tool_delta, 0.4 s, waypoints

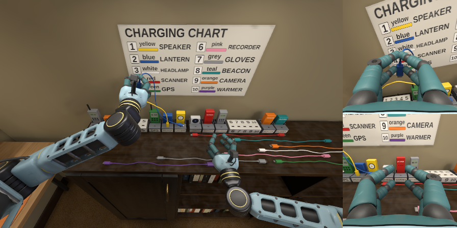R 192 458 338, 0 0 100, 100 0 0, 20, tips 19 -19 131, 19 18 131, -19 19 131, -19 -18 131. L -117 253 441, 0 -1 100, 97 25 0, 0, tips 19 3 131, 19 -6 132, -19 -13 130, -19 13 130. Base. Head 0 43. Camera 577, 0 68 73, 100 0 0

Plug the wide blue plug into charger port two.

R500501500500500500499t500500500i500501500m500500501r500500501 L542561507500500500501t500472480i500541466m500538472r500461473 B500500500 E500500
